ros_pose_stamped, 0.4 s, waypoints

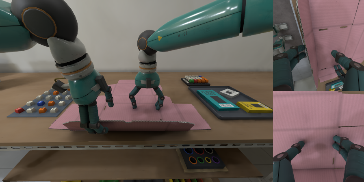R 548 -40 19, 1 -1 -100, 1 -100 1, 77, tips 0 -47 146, 12 47 146, -12 47 147. L 433 90 67, 23 -16 -96, 96 -12 25, 69, tips 0 44 144, 12 -43 146, -12 -43 146. Base. Head 0 28. Camera 197 0 272, 88 0 -47, 0 -100 0
right_pose: {position: {x: 0.5481, y: -0.0395, z: 0.0190}, orientation: {x: 1.000, y: 0.005, z: 0.003, w: 0.004}}
right_gripper: {position: 0.0772}
right_thumb: {thumb_x: 0.0000, thumb_y: -0.0474, thumb_z: 0.1457}
right_index: {index_x: 0.0115, index_y: 0.0470, index_z: 0.1464}
right_middle: {middle_x: -0.0115, middle_y: 0.0467, middle_z: 0.1465}
left_pose: {position: {x: 0.4333, y: 0.0903, z: 0.0667}, orientation: {x: 0.748, y: 0.648, z: 0.036, w: 0.138}}
left_gripper: {position: 0.0693}
left_thumb: {thumb_x: 0.0000, thumb_y: 0.0435, thumb_z: 0.1441}
left_index: {index_x: 0.0115, index_y: -0.0428, index_z: 0.1465}
left_middle: {middle_x: -0.0115, middle_y: -0.0430, middle_z: 0.1463}
base: {forward: 0.0000, left: 0.0000, turn_left: 0.000}
head: {pan: 0.002, tilt: 0.489}

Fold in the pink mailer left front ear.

right_pose: {position: {x: 0.5469, y: -0.0397, z: 0.0030}, orientation: {x: 1.000, y: 0.008, z: 0.003, w: 0.013}}
right_gripper: {position: 0.0851}
right_thumb: {thumb_x: 0.0000, thumb_y: -0.0544, thumb_z: 0.1457}
right_index: {index_x: 0.0115, index_y: 0.0468, index_z: 0.1462}
right_middle: {middle_x: -0.0115, middle_y: 0.0484, middle_z: 0.1475}
left_pose: {position: {x: 0.4280, y: 0.1362, z: 0.0580}, orientation: {x: 0.789, y: 0.584, z: -0.015, w: 0.188}}
left_gripper: {position: 0.0698}
left_thumb: {thumb_x: 0.0000, thumb_y: 0.0442, thumb_z: 0.1439}
left_index: {index_x: 0.0115, index_y: -0.0435, index_z: 0.1457}
left_middle: {middle_x: -0.0115, middle_y: -0.0434, middle_z: 0.1459}
base: {forward: 0.0000, left: -0.0001, turn_left: 0.000}
